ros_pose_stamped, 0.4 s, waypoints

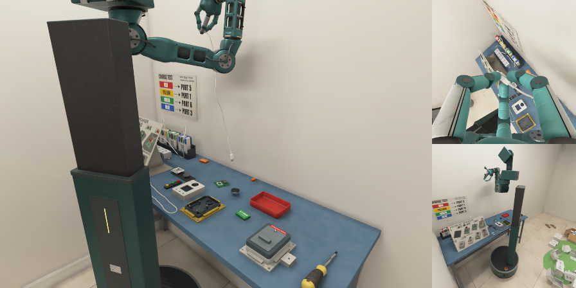R 394 -156 1528, 46 52 -72, -4 -80 -60, 13, tips 0 -15 151, 12 7 153, -13 7 152. Base. Camera -732 -561 1404, 90 28 -33, 29 -96 0
pose: {position: {x: 0.3943, y: -0.1564, z: 1.5276}, orientation: {x: -0.922, y: 0.096, z: -0.219, w: 0.305}}
gripper: {position: 0.0129}
thumb: {thumb_x: 0.0000, thumb_y: -0.0152, thumb_z: 0.1514}
index: {index_x: 0.0123, index_y: 0.0071, index_z: 0.1525}
middle: {middle_x: -0.0129, middle_y: 0.0074, middle_z: 0.1522}
base: {forward: 0.0000, left: 0.0000, turn_left: 0.000}

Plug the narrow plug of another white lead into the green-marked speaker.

pose: {position: {x: 0.3942, y: -0.1564, z: 1.5277}, orientation: {x: -0.922, y: 0.096, z: -0.219, w: 0.305}}
gripper: {position: 0.0004}
thumb: {thumb_x: 0.0000, thumb_y: -0.0147, thumb_z: 0.1513}
index: {index_x: 0.0090, index_y: 0.0055, index_z: 0.1509}
middle: {middle_x: -0.0095, middle_y: 0.0048, middle_z: 0.1509}
